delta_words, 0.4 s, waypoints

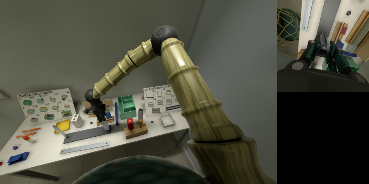R -278 619 402, -1 100 0, -23 0 97, 30. Base. Camera 826, 0 66 75, 100 0 0

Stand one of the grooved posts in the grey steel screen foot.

R left 1 down 8 tipaway 0 close 29 B500500500
